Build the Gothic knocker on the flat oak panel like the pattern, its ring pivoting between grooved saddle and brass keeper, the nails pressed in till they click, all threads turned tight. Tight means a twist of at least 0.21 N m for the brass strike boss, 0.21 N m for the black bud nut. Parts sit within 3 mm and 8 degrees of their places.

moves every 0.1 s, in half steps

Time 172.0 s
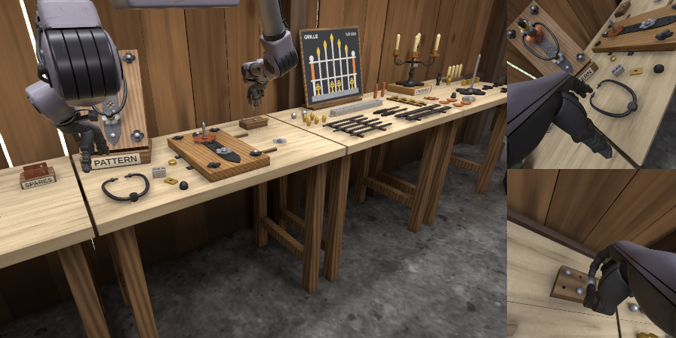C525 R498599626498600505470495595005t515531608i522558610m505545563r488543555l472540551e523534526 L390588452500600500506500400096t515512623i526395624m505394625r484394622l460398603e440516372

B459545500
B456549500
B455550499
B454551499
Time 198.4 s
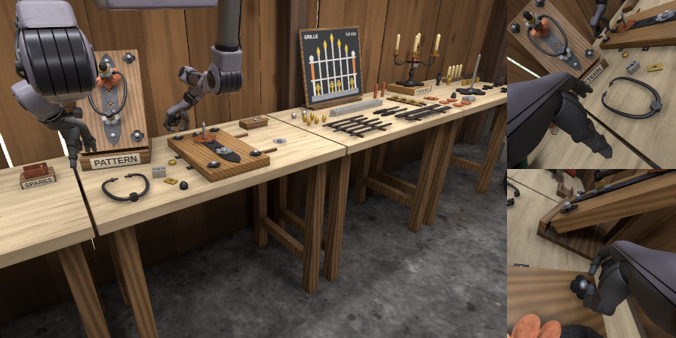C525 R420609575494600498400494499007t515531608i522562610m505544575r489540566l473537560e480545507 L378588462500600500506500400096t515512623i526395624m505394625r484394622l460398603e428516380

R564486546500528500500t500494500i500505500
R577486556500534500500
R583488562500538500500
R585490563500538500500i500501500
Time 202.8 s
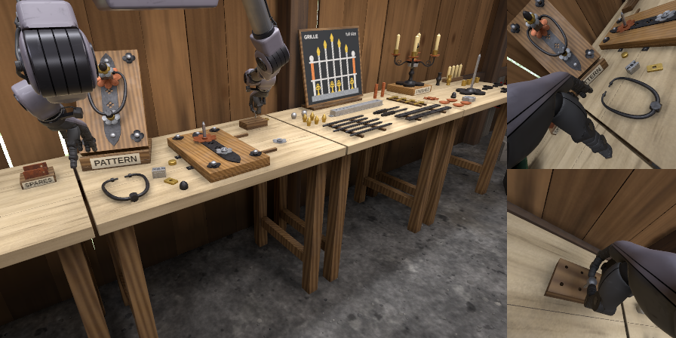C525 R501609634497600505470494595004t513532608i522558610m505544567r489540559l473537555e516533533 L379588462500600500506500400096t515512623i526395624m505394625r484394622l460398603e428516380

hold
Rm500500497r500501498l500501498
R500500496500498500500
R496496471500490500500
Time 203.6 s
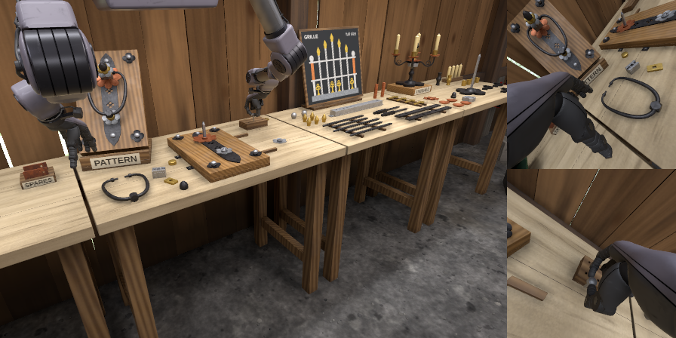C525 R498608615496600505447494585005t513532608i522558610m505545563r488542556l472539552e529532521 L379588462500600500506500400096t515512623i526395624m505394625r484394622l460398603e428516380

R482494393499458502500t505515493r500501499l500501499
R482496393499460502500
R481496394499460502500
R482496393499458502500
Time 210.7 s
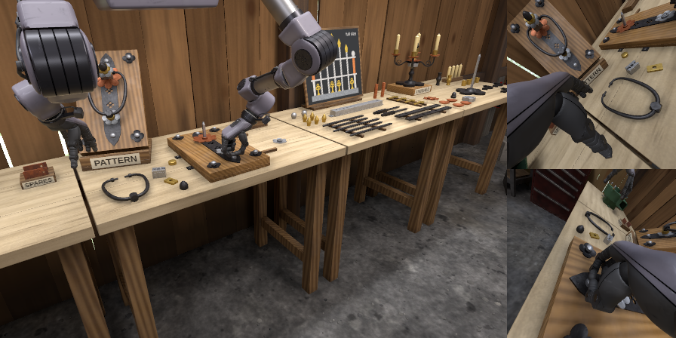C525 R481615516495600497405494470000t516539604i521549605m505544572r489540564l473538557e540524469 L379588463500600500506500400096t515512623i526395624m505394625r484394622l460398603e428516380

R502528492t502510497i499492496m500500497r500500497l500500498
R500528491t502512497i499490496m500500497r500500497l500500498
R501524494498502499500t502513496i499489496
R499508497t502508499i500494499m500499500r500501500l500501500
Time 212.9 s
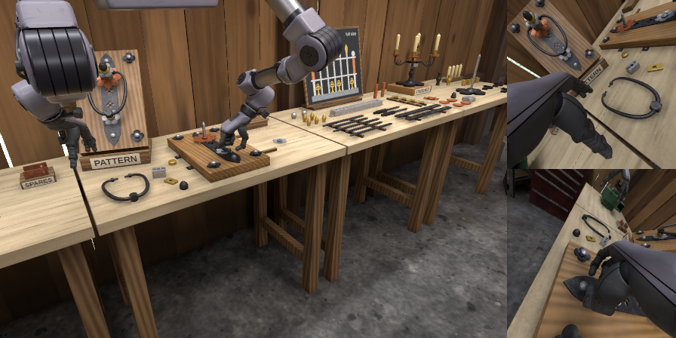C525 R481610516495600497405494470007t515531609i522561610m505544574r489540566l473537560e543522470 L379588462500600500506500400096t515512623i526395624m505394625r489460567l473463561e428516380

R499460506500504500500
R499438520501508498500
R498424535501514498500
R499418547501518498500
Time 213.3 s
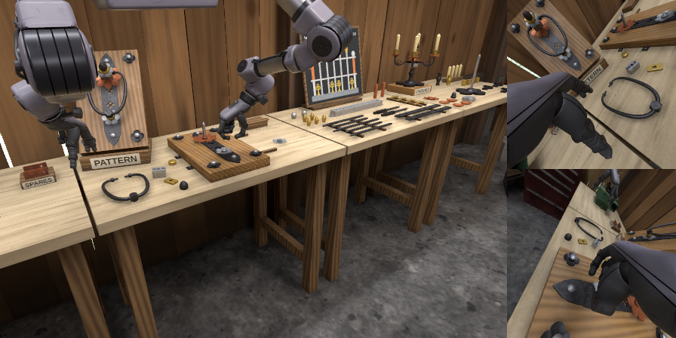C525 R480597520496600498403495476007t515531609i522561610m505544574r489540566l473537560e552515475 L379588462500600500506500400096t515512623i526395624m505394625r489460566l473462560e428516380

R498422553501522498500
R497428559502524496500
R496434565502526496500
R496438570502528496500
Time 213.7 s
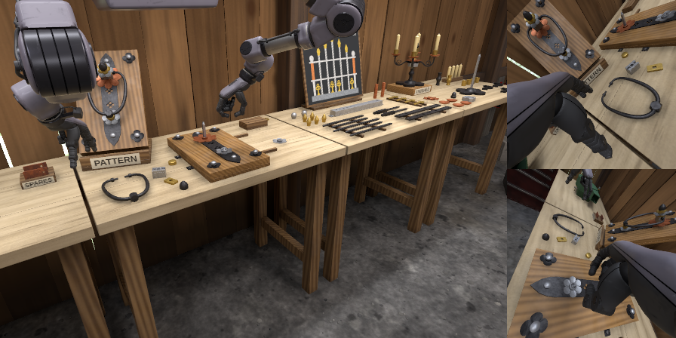C525 R480582533498600499400498493007t515531609i522561610m505544574r489540566l473537560e565500494 L379588462500600500506500400096t515512623i526395624m505394625r489460566l473462560e428516380

R496444570502528496500
R495464555501524498500
R496486540501518498500
R498498521
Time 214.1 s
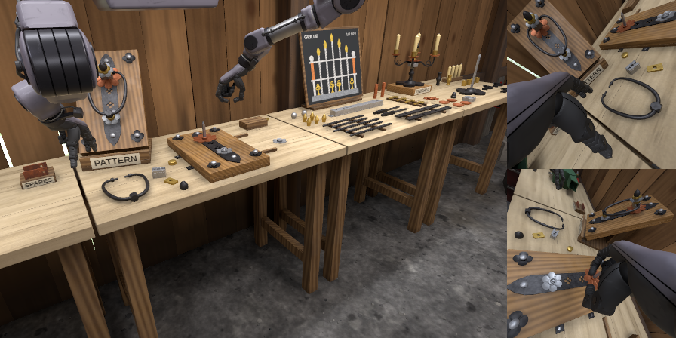C525 R479573545500600499400500510007t515531609i522561610m505544574r489540566l473537560e568489512 L379588462500600500506500400096t515512623i526395624m505394625r489460566l473462560e428516380

R501500507502504501500
hold
hold
hold
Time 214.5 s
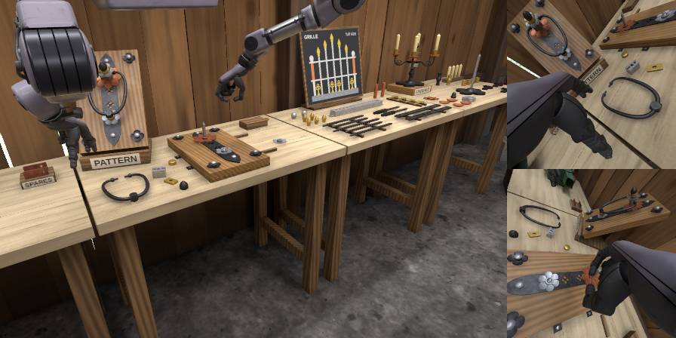C525 R479573546500600500401500511007t515531609i522561610m505544574r489540566l473537560e568488512 L379588462500600500506500400096t515512623i526395624m505394625r489460566l473462560e428516380

hold
B500498500
B498494500
B496487500
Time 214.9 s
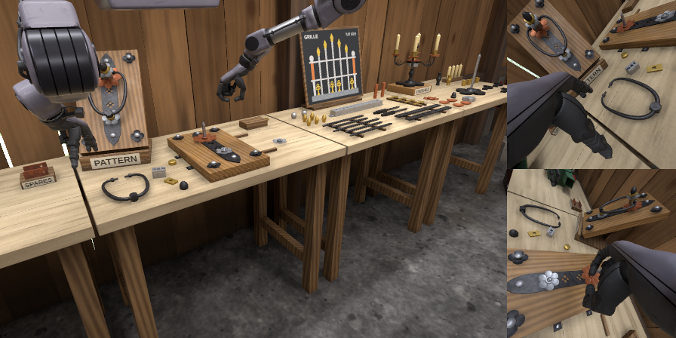C525 R480573546500600500401500511007t515531609i522561610m505544574r489540566l473537560e569488512 L379588463500600500506500400096t515512623i526395624m505394625r489460566l473462560e429516380

B494479500
B492471500
B490464500
B489458500
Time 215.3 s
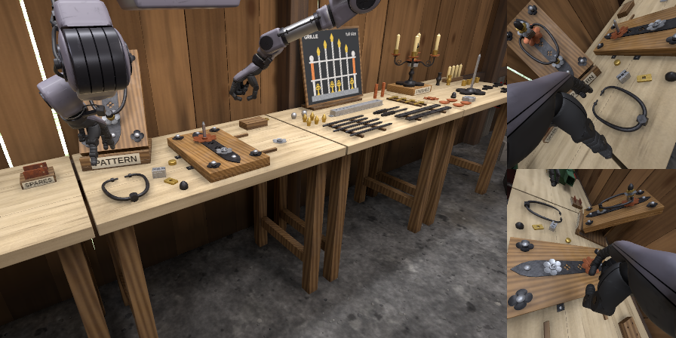C525 R494573550500600500401500511007t515531609i522561610m505544574r489540566l473537560e581488516 L393588467500600500506500400096t515512623i526395624m505394625r489460566l473462560e440516383

B487452499
B486448499
B484444500
B483440500
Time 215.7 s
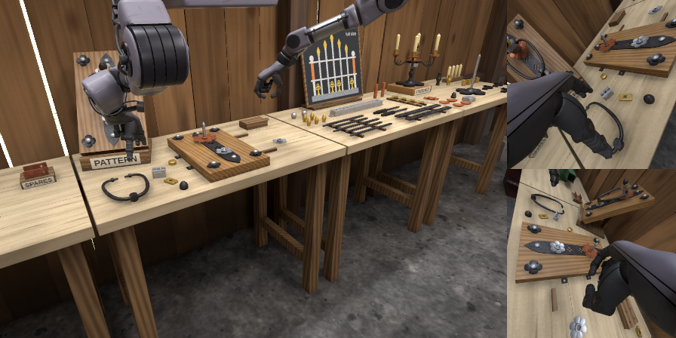C525 R517573557500600500401500511007t515531609i522561610m505544574r489540566l473537560e603488522 L416588474500600500506500400096t515512623i526395624m505394625r489460566l473462560e462516390

B483437500
B482434499
B481431499
B480429500
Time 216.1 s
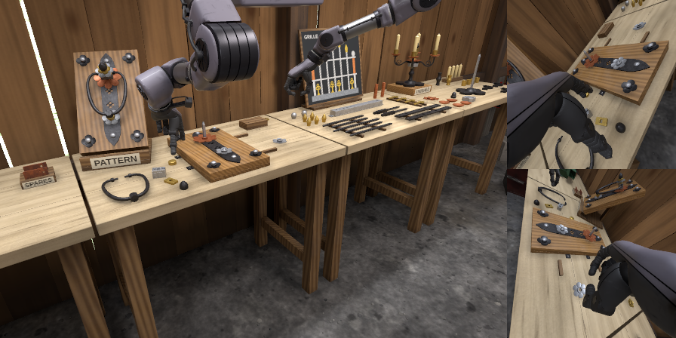C525 R543573564500600500401500512007t515531609i522561610m505544574r489540566l473537560e631488530 L441588481500600500505500400096t515512623i526395624m505394625r489460566l473462560e490516398

B481430500
B481432500
B481431499
B482434499
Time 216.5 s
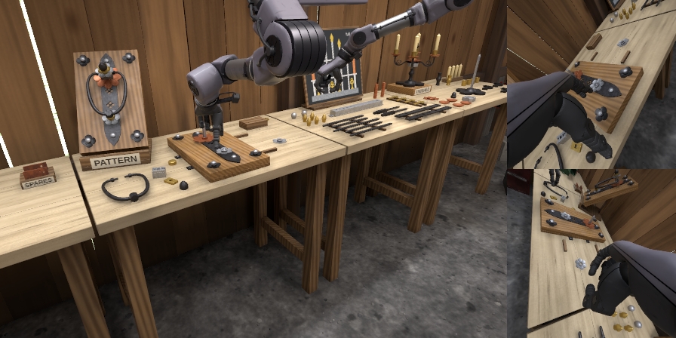C525 R576573574500600500401500512007t515531609i522561610m505544574r489540566l473537560e661488539 L475588491500600500505500400096t515512623i526395624m505394625r489460566l473462560e520516407

B483437500
B484441500
B485445500
B486449499
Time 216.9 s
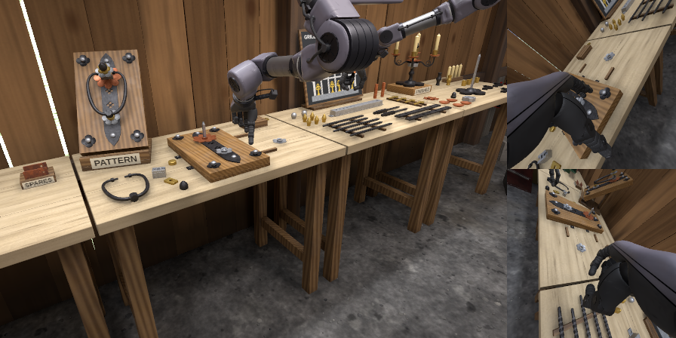C525 R601573582500600500401500512007t515531609i522561610m505544574r489540566l473537560e687488546 L500588498500600500505500400096t515512623i526395624m505394625r489460566l473462560e546516415

B487454500
B489460500
B491467500
B493474500
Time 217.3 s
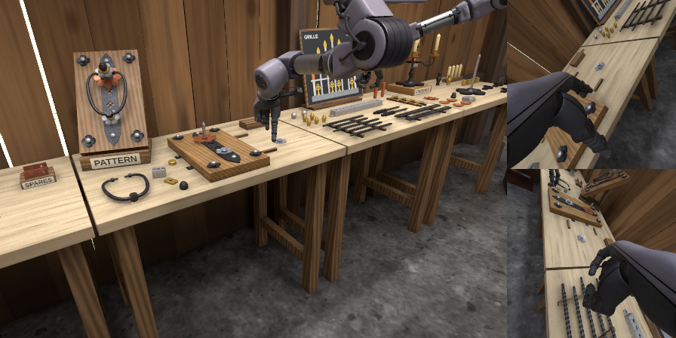C525 R617573586500600500401500512007t515531609i522561610m505544574r489540566l473537560e704488552 L516588503500600500505500400096t515512623i526395624m505394625r489460566l473462560e563516420

B495481500
B496488500
hold
hold
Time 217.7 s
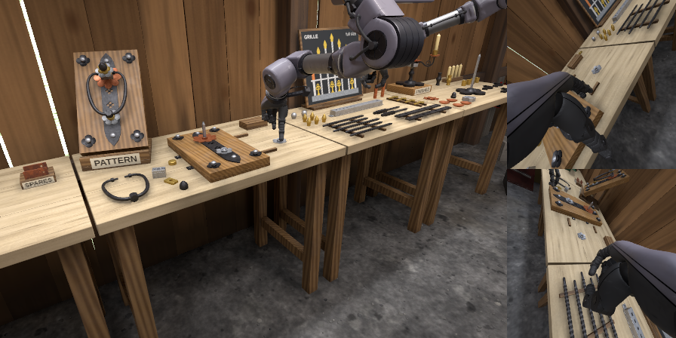C525 R622573587500600500401500512007t515531609i522561610m505544574r489540566l473537560e710488553 L521588504500600500505500400096t515512623i526395624m505394625r489460566l473462560e569516422

hold
hold
hold
hold
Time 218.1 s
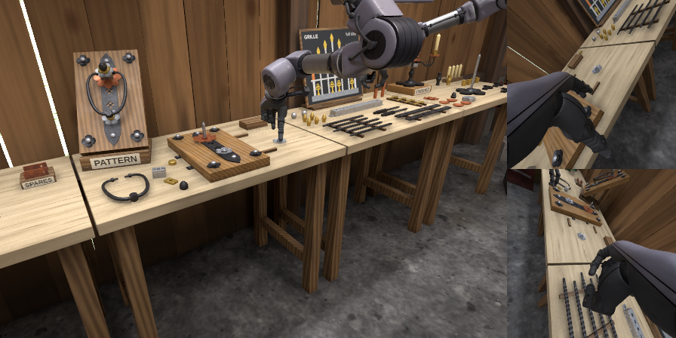C525 R621573587500600500401500512007t515531609i522561610m505544574r489540566l473537560e710488553 L520588504500600500505500400096t515512623i526395624m505394625r489460566l473462560e569516421

L470504507t500498501i500501501m500502500
L437506516t500495501i500505501m500505500
L409508522t500492501i499508501m500508500
L401510525t500490501i499509500m500510500
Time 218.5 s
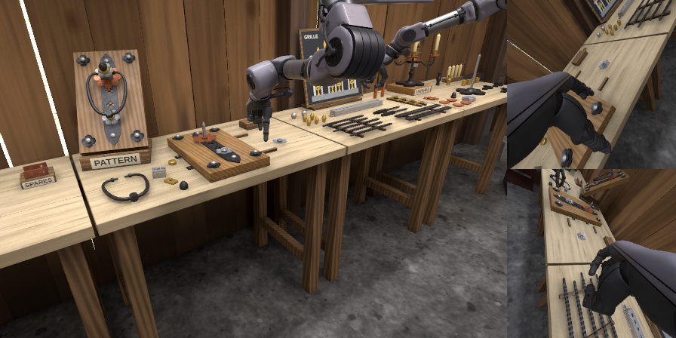C525 R621573587500600500401500512007t515531609i522561610m505544574r489540566l473537560e710488553 L506590508500600500505500400089t515506624i525404627m505400625r489460566l473462560e550520418

L400512526502500501500t500490500i499506499m500511500
L398512526t500489500m500511500
L401512525t500489500i500504499m500511500
L398514526502500501500t500489500i499507499m500511500
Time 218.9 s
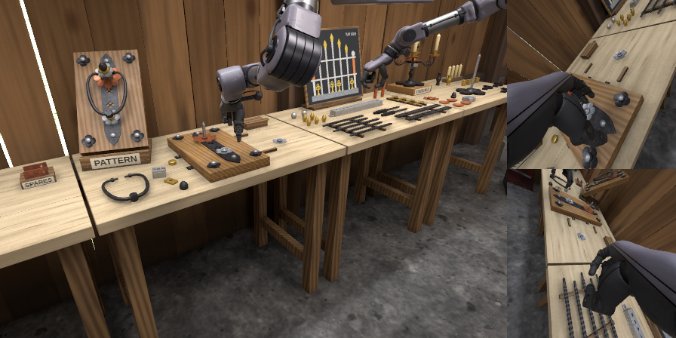C525 R621573587500600500401500512007t515531609i522561610m505544574r489540566l473537560e710488553 L487592513500600501505501400069t515494624i525409626m505412625r489460566l473462560e521521419

L399514524t500489500i499509500m500511500
L401514525t500490500i499510500m500506500
L401516525t500497500i499511500m500505500
L400516526t500498500i500505500m500504500
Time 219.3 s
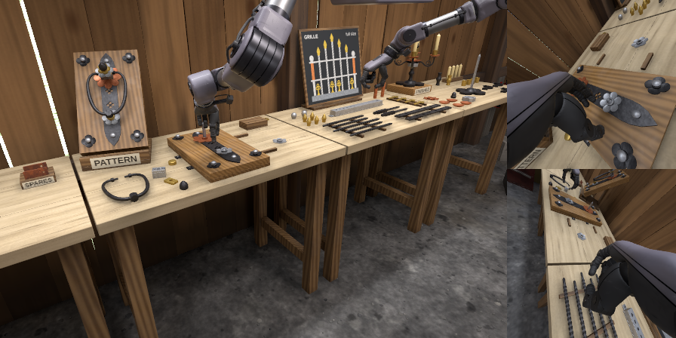C525 R621573587500600500401500512007t515531609i522561610m505544574r489540566l473537560e710488553 L463596519500600502505502400046t515483624i523423625m505423625r489460566l473462560e503521427

L399516524t500498500i500504500
L401518525502502501500t500490499i500504500m500505499r500500499l500500499
L401520525t499500500i500502500m500501500r500500499l500501500
L401522525t500501500r500500501l500501500
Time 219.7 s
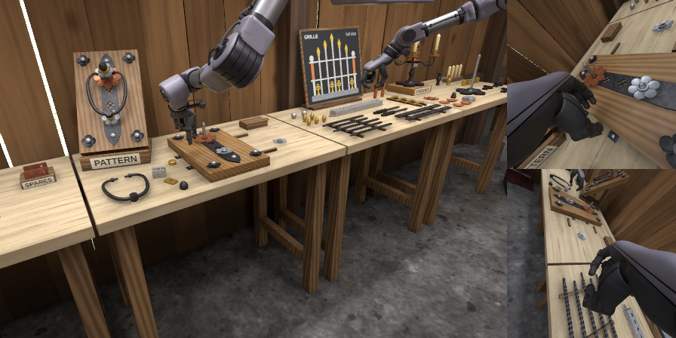C525 R621573587500600500401500512007t515531609i522561610m505544574r489540566l473537560e710488553 L444599524500600502504502400036t515478624i523426625m505427625r489460565l473462559e492525440

L402526523r500500501l500500501
L408530524t500501500m500499500
L434532516
L459530511
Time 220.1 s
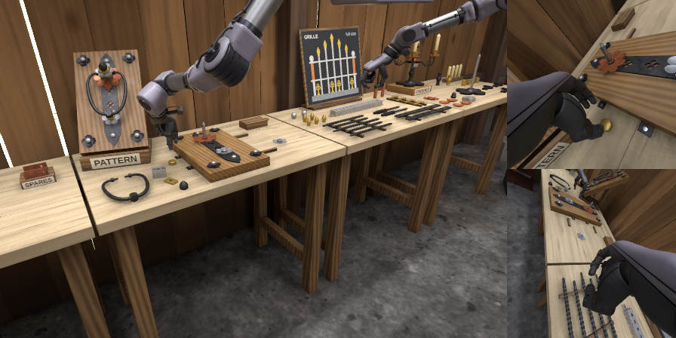C525 R621573587500600500401500512007t515531609i522561610m505544574r489540566l473537560e710488553 L425605529500600503504503400041t515481624i523425626m505426625r489460566l473463560e485528460

L481520502
hold
hold
hold
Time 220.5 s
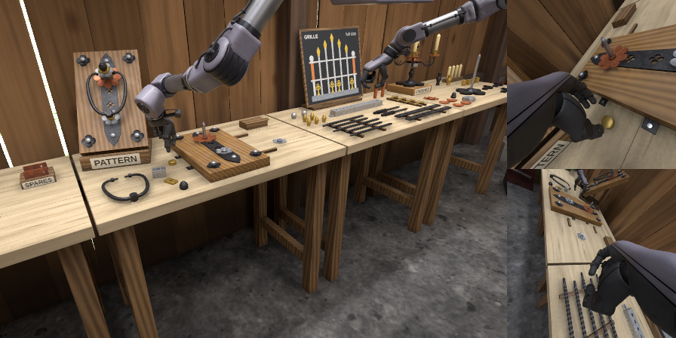C525 R621573587500600500401500512007t515531609i522561610m505544574r489540566l473537560e710488553 L423608529500600502504502400041t515481624i523425626m505425625r489460566l473463560e484528464

L500526500502498501500
L500552500
L502558501
L500550500
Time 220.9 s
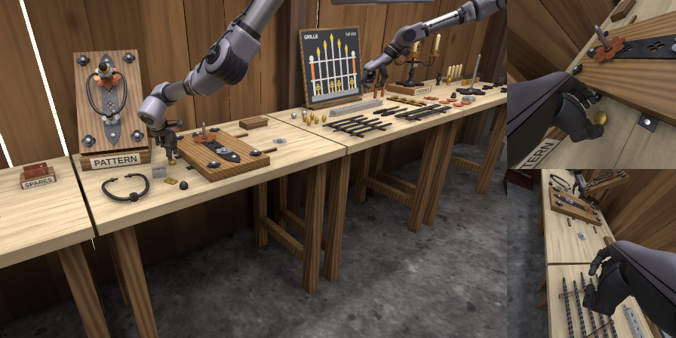C525 R621573587500600500401500512007t515531609i522561610m505544574r489540566l473537560e710488553 L423617529500600503505504400041t515481624i523425626m505425625r489460566l473463560e484529471

L498540499
L500530500500500500500t500498500i500502500m500502500
L500518500t500495500i499505500m500505500
Lt500495500i499505500
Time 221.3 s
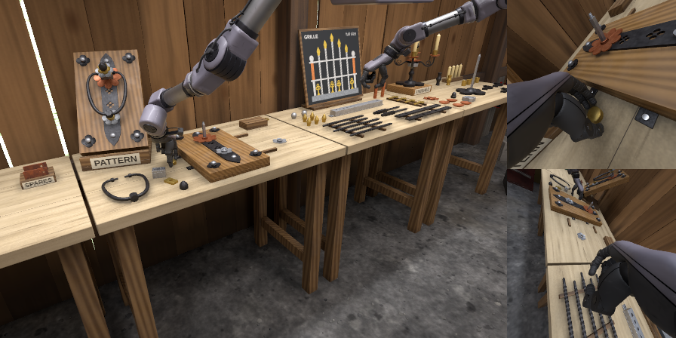C525 R621573587500600500401500512007t515531609i522561610m505544574r489540566l473537560e710488553 L422622529500600504505504400036t516480624i523428626m505428625r489460566l473463560e482528479

Lt500495500i499506500m500505500
Lt499496500i499506500m500505500
Lt499495500i499506500m500505500
Li499506500m500505500
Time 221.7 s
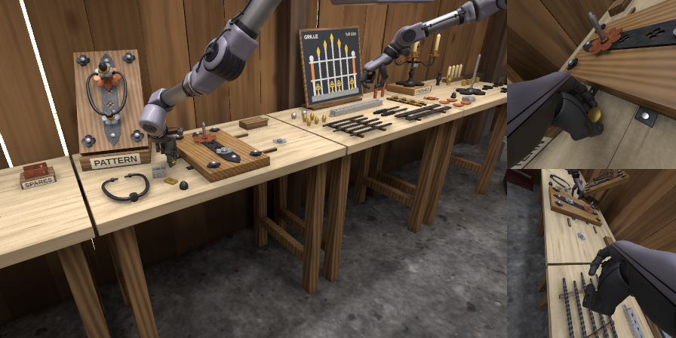C525 R621573587500600500401500512007t515531609i522561610m505544574r489540566l473537560e710488553 L422622529500600503505503400029t516478625i522434626m505434625r489460566l473463560e482528479

Lt499494500i499506500m500505500
Lt500498499i500501499m500505500
Li500500499m500505500
L502502501t500494499i500504499m500501500l500500499
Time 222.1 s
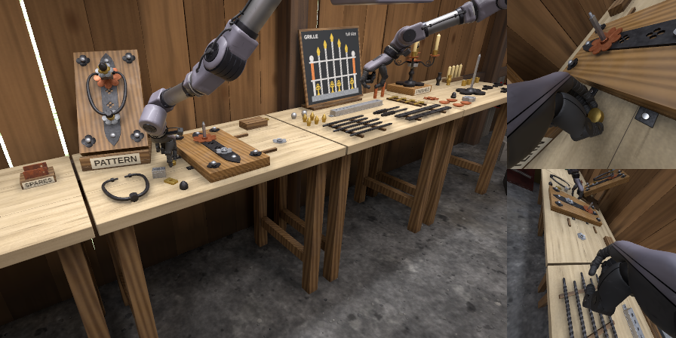C525 R621573587500600500401500512007t515531609i522561610m505544574r489540566l473537560e710488553 L422623529500600503505503400026t515478624i522436625m505439626r489460566l473463560e482528479

L502496501t500487498i499508499m500503498r500500498l500500498
L502488501t501480496i499511498m500505497r500500497l500500497
L501480498t502479495i499511497m500508496
L498474499i499512496r500500497l500500497
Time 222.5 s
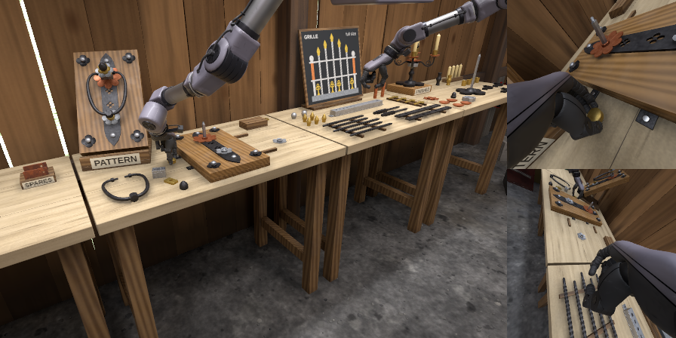C525 R621573587500600500401500512007t515531609i522561610m505544574r489540566l473537560e710488553 L422620529500600503505503400023t515476625i522437626m505438625r489460564l473462557e483529476

L500468500r500500497
L500464500l500500498
L501476498r500500497l500500498
hold
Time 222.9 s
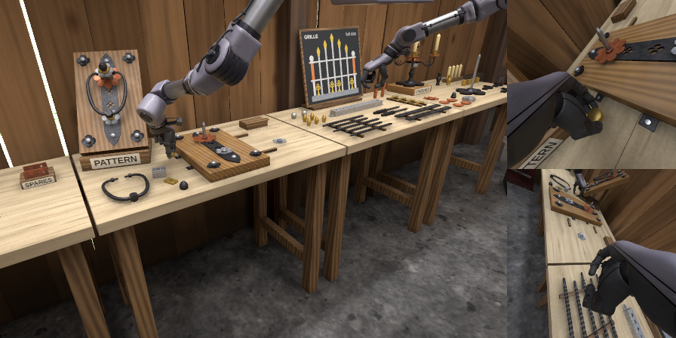C525 R621573587500600500401500512007t515531609i522561610m505544574r489540566l473537560e710488553 L422614529500600503505503400023t515476625i522438626m505438625r489460560l473462554e484529469

Lr500499497l500499498
hold
L502496501
L517480502503494499500t503480495i499512496r500499498l500499498
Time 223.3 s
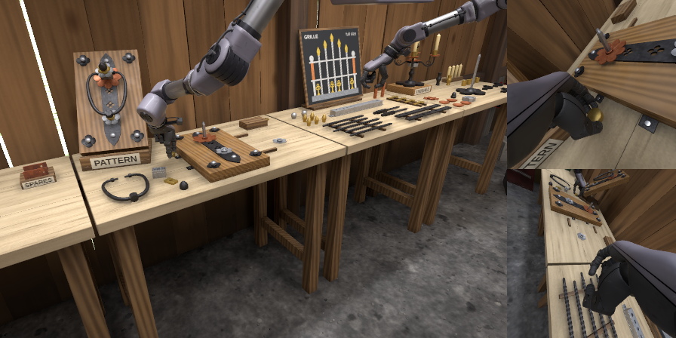C525 R621573587500600500401500512007t515531609i522561610m505544574r489540566l473537560e710488553 L423613529500600504505504400023t515476625i522438626m505438625r488459558l473462553e484529468

L535466502503488499500
L566462501503480499500
L591464505504474497500
L608472507506470496500
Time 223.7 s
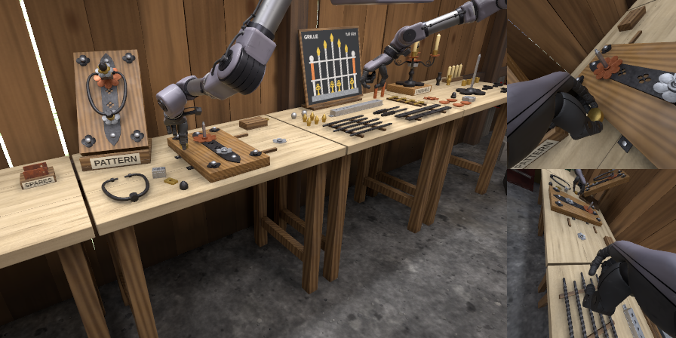C525 R621573587500600500401500512007t515531609i522561610m505544574r489540566l473537560e710488553 L435606530500600505518505402022t515476625i522438626m505439625r488458556l472461551e494531452

L613478507508468497500
L613486507508466497500
L608492507508466497500
L601500507508468497500
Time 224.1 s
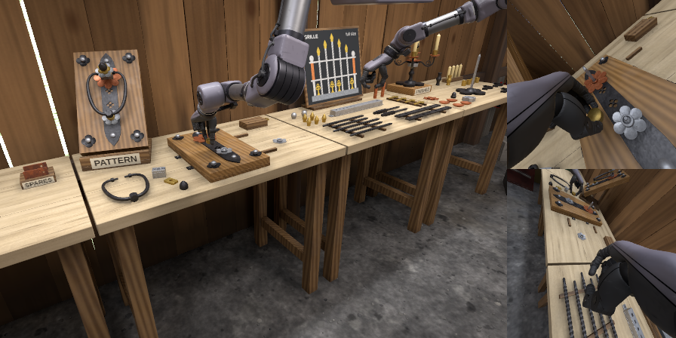C525 R621573587500600500401500512007t515531609i522561610m505544574r489540566l473537560e710488553 L462602531500599512545510411022t515476625i522438626m505439625r488458556l472461551e517536442

L584508506505474498500
L554520504503484499500
L521526502
L503518499
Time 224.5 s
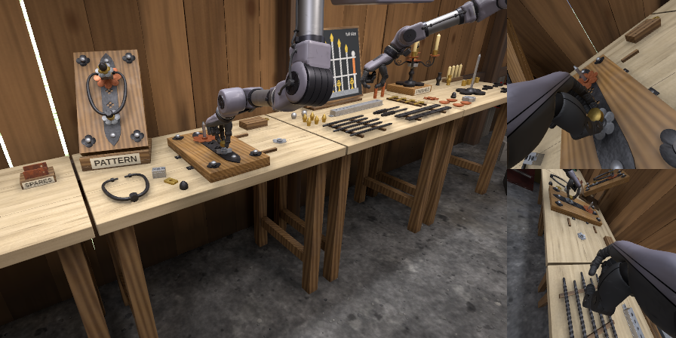C525 R622573587500600500401500512007t515531609i522561610m505544574r489540566l473537560e710488553 L472606532499599513553512416022t515476625i522438626m505439625r488458556l472461551e533539444

L500506500500500500500
hold
L500500500
hold
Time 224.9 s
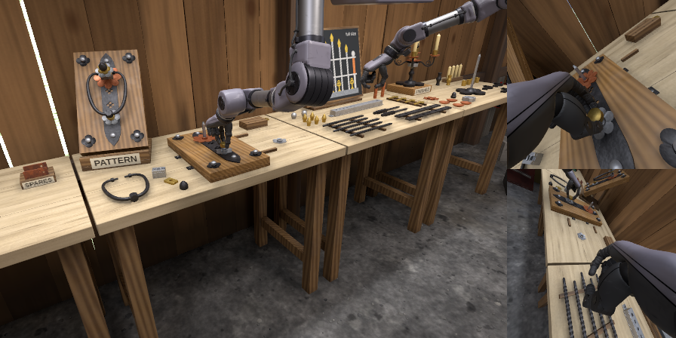C525 R621573587500600500401500512007t515531609i522561610m505544574r489540566l473537560e710488553 L472607532499599513553512416022t515476625i522438626m505439625r488458556l472461551e534540444

hold
L498500499
hold
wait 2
L500500500
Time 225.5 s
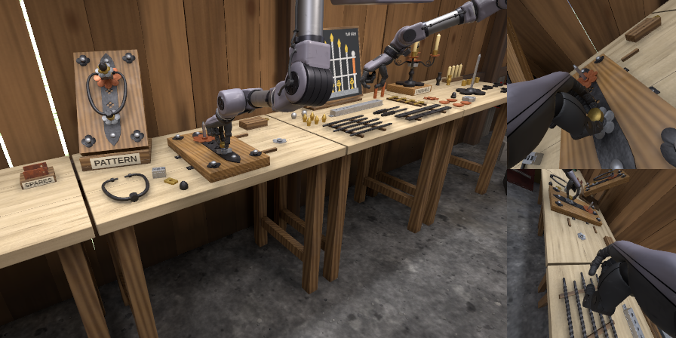C525 R621573587500600500401500512007t515531609i522561610m505544574r489540566l473537560e710488553 L471607532499599513553512416022t515476625i522438626m505439625r488458556l472461551e533539444

L498502499501500498500
L498504499
L500504500501500498500
L500506500t503480495i499513496m500506498r500499499l500499500
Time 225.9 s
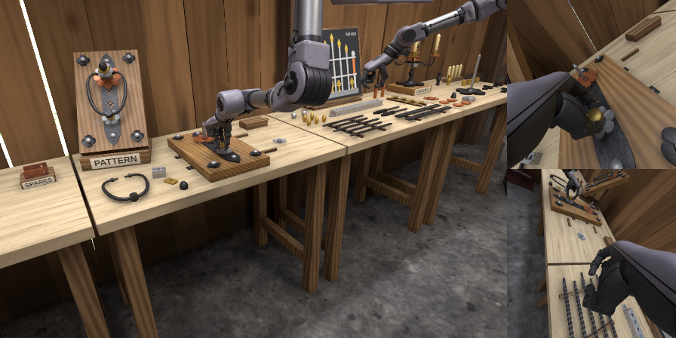C525 R621573587500600500401500512007t515531609i522561610m505544574r489540566l473537560e710488553 L471608532500599514554512416022t515476625i522438626m505439625r488458556l472461551e533539444

L500506500
L500506500
hold
L500500500
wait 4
Lt503481495i499514495m500507497
hold
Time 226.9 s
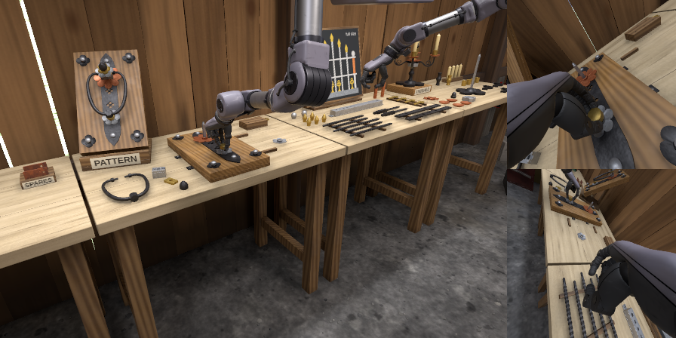C525 R621573587500600500401500512007t515531609i522561610m505544574r489540566l473537560e710488553 L471608531501599514553511416022t516475625i522437626m505438625r488457555l472460551e533540444

L499500502500514500500t503478494i499516494m500509496
L499500502500540500500
L499502502500564500500t502477494i499516494
L500502500501580498500
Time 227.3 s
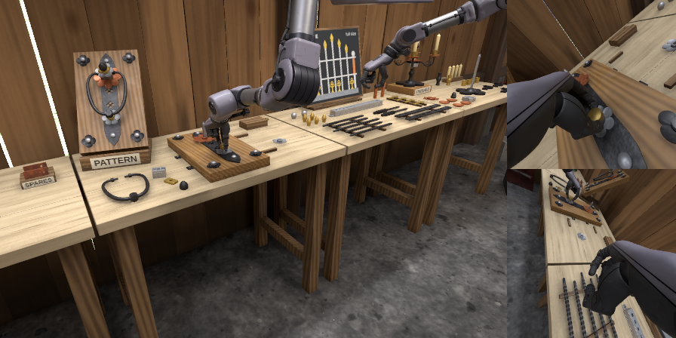C525 R621573587500600500401500512007t515531609i522561610m505544574r489540566l473537560e710488553 L471609532504599512530511405022t517475625i522438626m505439625r488457555l472460551e523538442

L502500501501592498500
L502500501501598498500
L502500501501604498500
L502500501501604498500
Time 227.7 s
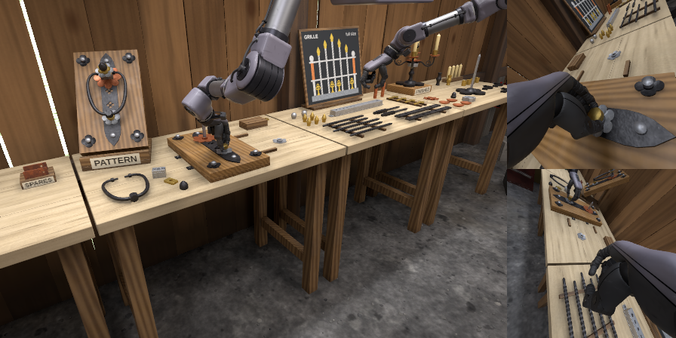C525 R621573587500600500401500512007t515531609i522561610m505544574r489540566l473537560e710488553 L472609532511599507461510409022t516475625i522437626m505439625r488457555l472460551e503535450

L502500501501604498500
L502502501501604498500
L503502499499602497500
L503500499498604499500
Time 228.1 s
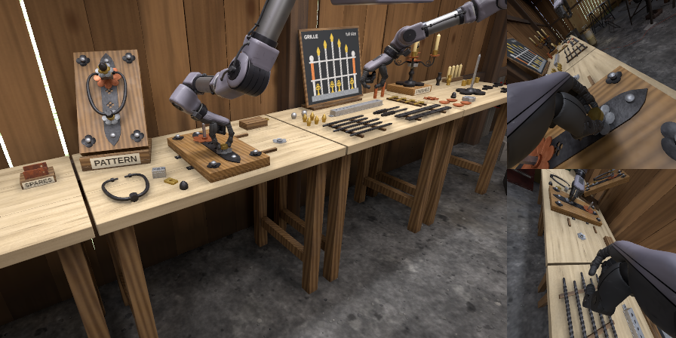C525 R621573587500600500401500512007t515531609i522561610m505544574r489540566l473537560e710488553 L472609531513599499409511460022t516475625i522437626m505439625r488457555l472460551e497538475

L503500499498596499500
L503502499496580498500
L503502499496546500500
L503502499497518501500t500478494i499518494
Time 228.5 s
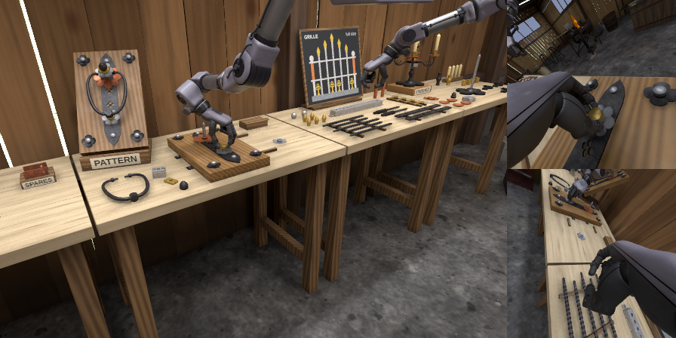C525 R621573588500600500401500512007t515531609i522561610m505544574r489540566l473537560e710488553 L472609531510599492402511513022t517475625i522437626m505439625r488457555l472460551e500537494

L501502498
hold
hold
Lt501488497i499510497m500505498
